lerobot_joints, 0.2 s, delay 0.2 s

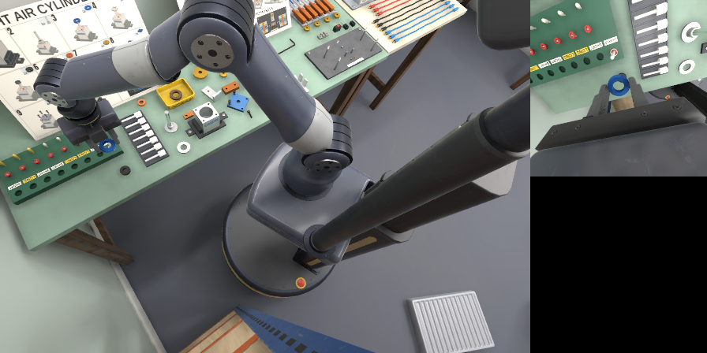R joints -27 47 69 0 63 51, 535 249 917, 0 1 -100, -39 -92 -1, 38. Torso joints 491. Base. Camera 76 396 1608, 10 -40 -91, -85 -52 13
{"j1.pos": -27.5, "j2.pos": 47.0, "j3.pos": 69.2, "j4.pos": 0.4, "j5.pos": 63.4, "j6.pos": 50.5, "grip.pos": 34, "t1.pos": 490.7, "forward.pos": 0.0, "left.pos": 0.0, "turn_left.pos": 0.0}

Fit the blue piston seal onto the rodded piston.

{"j1.pos": -18.2, "j2.pos": 39.2, "j3.pos": 83.3, "j4.pos": 0.2, "j5.pos": 57.3, "j6.pos": 41.3, "grip.pos": 34, "t1.pos": 490.7, "forward.pos": 0.0, "left.pos": 0.0, "turn_left.pos": 0.0}
